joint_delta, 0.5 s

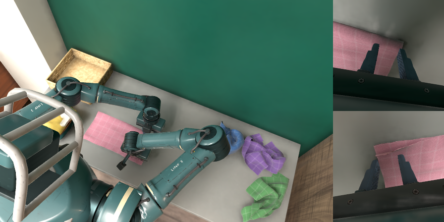R joints 100 29 -129 130 -115 61 -74, 318 -118 813, 13 0 -99, -2 100 -1, 36. L joints 80 -10 -101 61 93 -79 -108, 423 -120 814, -13 0 -99, 0 -100 0, 36. Torso joints 371. Base. Camera -15 -329 1911, 46 15 -88, 39 -92 5

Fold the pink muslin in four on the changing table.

R446512517479465517489500 L477490488468490516481500
